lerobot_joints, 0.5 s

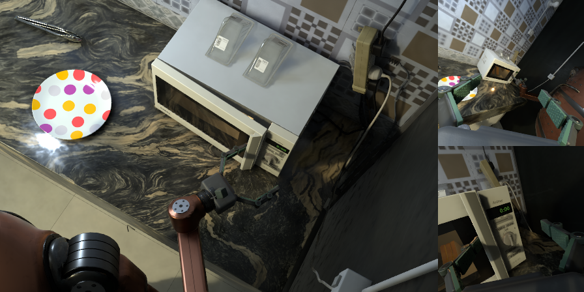R joints -33 28 3 98 -69 -65 -65, 247 -719 172, 30 -95 -4, -95 -30 0, 138. L joints 10 30 -6 105 -68 75 -50, 431 82 386, 2 -100 -7, -95 -4 32, 138. Torso joints 606. Camera -192 -361 1601, 34 -17 -92, -28 -96 7
{"right_j1.pos": -32.6, "right_j2.pos": 27.8, "right_j3.pos": 2.6, "right_j4.pos": 97.9, "right_j5.pos": -68.5, "right_j6.pos": -65.2, "right_j7.pos": -65.4, "right_grip.pos": 100, "left_j1.pos": 10.3, "left_j2.pos": 29.5, "left_j3.pos": -5.9, "left_j4.pos": 105.5, "left_j5.pos": -67.6, "left_j6.pos": 75.0, "left_j7.pos": -49.7, "left_grip.pos": 100, "t1.pos": 606.2}

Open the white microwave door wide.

{"right_j1.pos": -31.6, "right_j2.pos": 19.4, "right_j3.pos": -0.1, "right_j4.pos": 102.6, "right_j5.pos": -71.4, "right_j6.pos": -78.3, "right_j7.pos": -71.6, "right_grip.pos": 100, "left_j1.pos": 9.9, "left_j2.pos": 29.6, "left_j3.pos": -5.7, "left_j4.pos": 106.1, "left_j5.pos": -67.7, "left_j6.pos": 74.8, "left_j7.pos": -49.5, "left_grip.pos": 100, "t1.pos": 606.3}
